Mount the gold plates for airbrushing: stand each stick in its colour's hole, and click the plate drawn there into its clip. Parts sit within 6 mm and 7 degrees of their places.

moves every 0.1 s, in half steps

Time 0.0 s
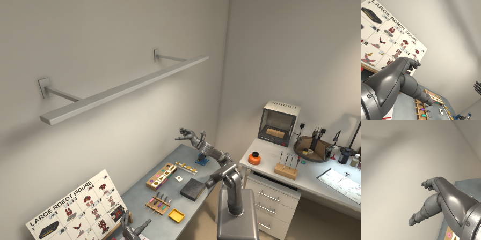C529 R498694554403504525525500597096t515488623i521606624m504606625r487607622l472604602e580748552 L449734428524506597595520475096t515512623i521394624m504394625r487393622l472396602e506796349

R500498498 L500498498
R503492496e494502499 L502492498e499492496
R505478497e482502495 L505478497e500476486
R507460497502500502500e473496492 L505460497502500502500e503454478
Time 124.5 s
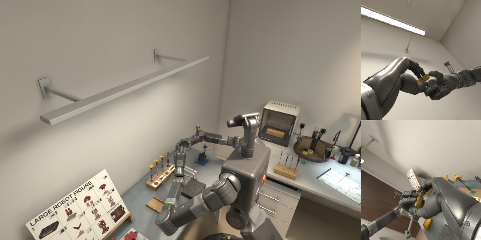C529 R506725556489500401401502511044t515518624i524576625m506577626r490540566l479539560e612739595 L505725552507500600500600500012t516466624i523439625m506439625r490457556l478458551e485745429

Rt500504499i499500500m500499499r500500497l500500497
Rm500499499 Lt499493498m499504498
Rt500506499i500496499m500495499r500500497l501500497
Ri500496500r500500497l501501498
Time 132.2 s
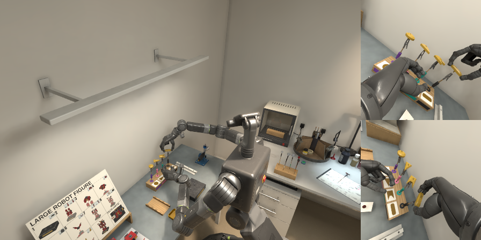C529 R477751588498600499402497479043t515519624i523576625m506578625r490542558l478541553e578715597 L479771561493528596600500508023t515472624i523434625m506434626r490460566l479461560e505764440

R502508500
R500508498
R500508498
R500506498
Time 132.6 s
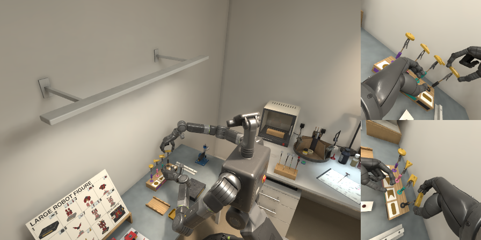C529 R477753588498600499402498479043t515519624i523576625m506578625r490542558l478541553e578716596 L479771561493528596600500508023t515472624i523434625m506434626r490460566l479461560e505764440

R500504498
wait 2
Rt501503500i500499500m500498500
Rt500499500i500501500m500499500
Rm500501500
Rt500498500i500502500m500502500
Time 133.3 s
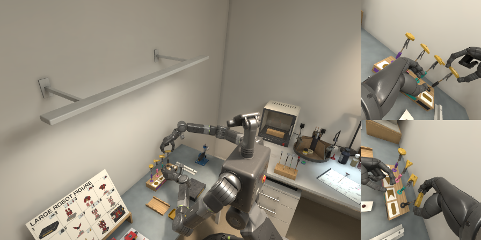C529 R477754588498600499402497479045t515517624i524577626m506578625r490542558l478541553e578716596 L479771561493528596600500508023t515472624i523434625m506434626r490460566l479461560e505764440

Ri500502500m500502500
Rt500499500
R502492498t500499500r500500502l500500502
R502482498t500499500m500499500r500499505l500498503
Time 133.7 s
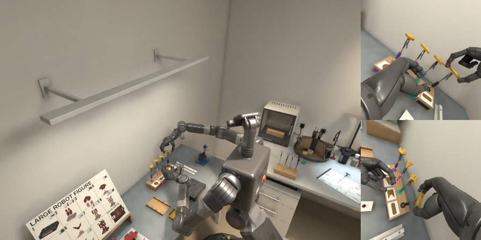C529 R477753588498600499402498479048t515516624i524578625m506580625r490541559l478541554e578716596 L479771561493528596600500508023t515472624i523434625m506434626r490460566l479461560e505764440

R500472498l500499502e497482504
R500470498t500499500r500499505l500500502
R500476498500500498500t500506500i500494500m500495500r500500504l501499504
R501488496500502498500t500512500i500489500m500490500
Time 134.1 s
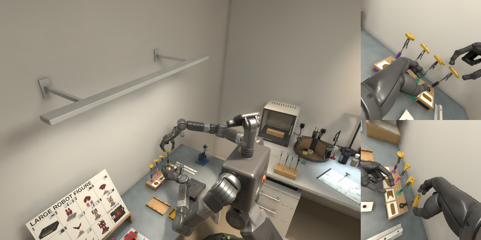C529 R477749588498600499402498479042t515518624i524575626m506576625r490540566l479540558e578713597 L479771561493528596600500508023t515472624i523434625m506434626r490460566l479461560e505764440

Rt500512500i500488500m500488500r500500501
R499496496502504498500t500511500i500487500m500488500l500500501
Rt500510500i500488500m500488500
R499494494500502498500t500509500i500494500m500495500
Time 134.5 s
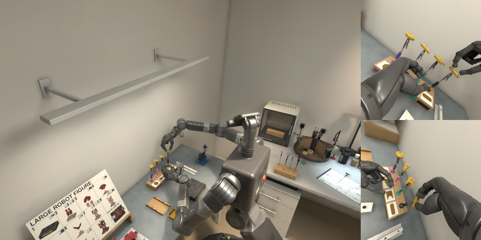C529 R477748588499600500402499481013t515533625i524559626m506561626r490540566l479539559e577712597 L479771561493528596600500508023t515472624i523434625m506434626r490460566l479461560e505764440

R501496494500502498500t500503500i500496500m500495500
R501496496500504498500m500499500
R501498496502504498500t500504499i499496499m500496499r500500498l500500499
Rt500502500i500499500m500498500r499500500l501500500
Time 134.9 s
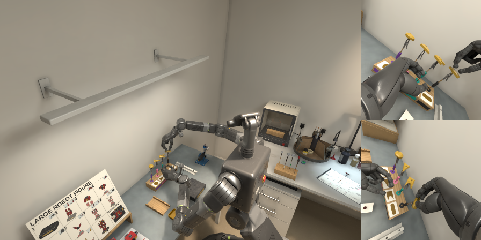C529 R477748587500600500401501483005t515536624i523556625m506558625r490540565l479539559e577712597 L479771561493528596600500508023t515472624i523434625m506434626r490460566l479461560e505764440

R499496496500502498500t500503499i500498499m500498499r500500499
Rt499500500i500501500m500499500r500500501l500500501
Ri500501500
hold
hold
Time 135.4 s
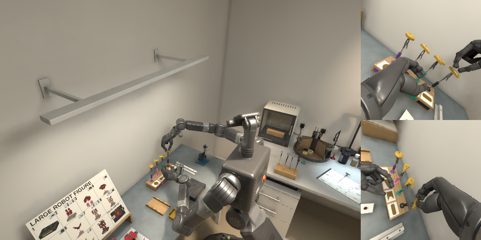C529 R476748587501600500401501484004t515537624i523557625m506556625r490540566l478539560e576712596 L479771561493528596600500508023t515472624i523434625m506434626r490460566l479461560e505764440

R504502503500504500500m500501500
R505506507500506500500
R505512505
R504512499
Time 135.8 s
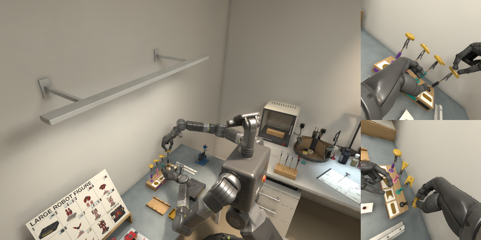C529 R477750588501600500401501487005t514537624i523557625m506557625r490540566l478539560e577712597 L479771561493528596600500508023t515472624i523434625m506434626r490460566l479461560e505764440

R505516493t501500500
R505522491
R505530493m500500501
R507538497
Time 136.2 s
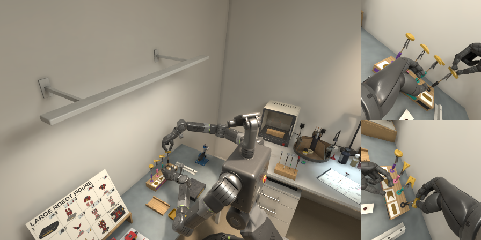C529 R477750587500600500401500487005t515537624i523557625m506556624r490540566l478539560e577713597 L479770561493527596600500508023t515472624i523434625m506434626r490460566l479461560e505764440

R506540499t501500501
R504538503t501503500i500499500m500501501l501500499
R500528502t501506499i500497499m500499500r500500497l501500497
R498516502t501504499r500500498l501500498
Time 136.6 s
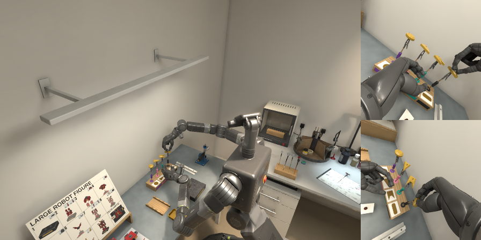C529 R478750587500600500401500487000t515541623i524555625m506556624r490540565l479539558e577713597 L479771561493527596600500508023t515472624i523434625m506434626r490460566l479461560e505764440

R496504499t500495500i500504500m500505501l500500499
R494494499t500482502i501517502m500516502r500500501l500500501
R496488497t500473502i501522501m500523502r500500502l500500502
R501486496t500478501i500519500m500522501
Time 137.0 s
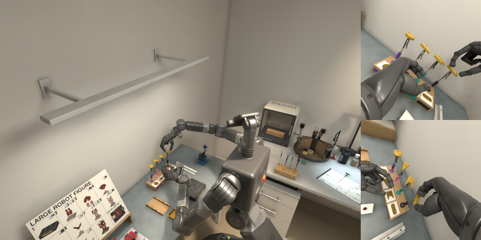C529 R477749588502600500401502487036t515522625i524572626m506573626r490540566l479539559e576713596 L478771562493528596600500508023t515472624i523434625m506434626r490460566l479461560e505764440

R503488496502500502500
R503492496501500504500m500504500
R502496498499500504500m500499500
R502500498499500504500
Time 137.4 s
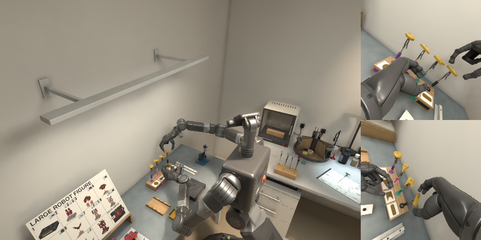C529 R477748587499600500401499487051t515514625i524579625m506580626r490540566l479539560e577713597 L479771561493528596600500508023t515472624i523434625m506434626r490460566l479461560e505764440

R502498498
R502498498499500504500
hold
hold
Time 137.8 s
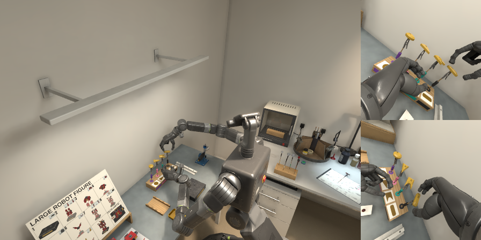C529 R477748587497600500401497486051t515514625i524579625m506579626r490540566l479539560e578713597 L479771561493528596600500508023t515472624i523434625m506434626r490460566l479461560e505764440

hold
R496502497
R492508499500502500500
R492516499
R496518497
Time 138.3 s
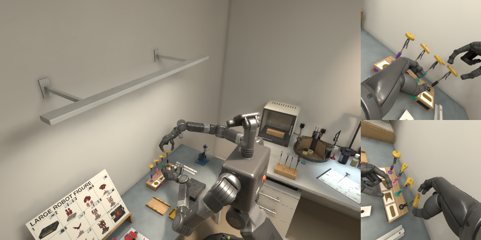C529 R476750588497600500401497487051t515514625i524579625m506579626r490540566l479539560e577714597 L479771561493528596600500508023t515472624i523434625m506434626r490460566l479461560e505764440

R500518498
R502514498
R502508498
hold
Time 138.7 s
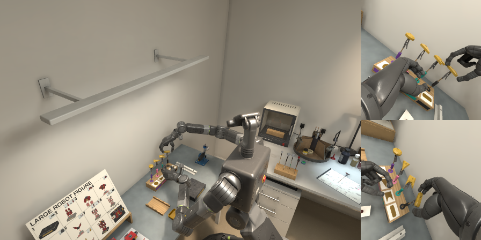C529 R476753588497600500401497487051t515514625i524579625m506579626r490540566l479539560e578716596 L479771561493528596600500508023t515472624i523434625m506434626r490460566l479461560e505764440

hold
Rt500503500i500497500m500497500
Rt500506500i500495500m500495500
Ri500495500m500495500
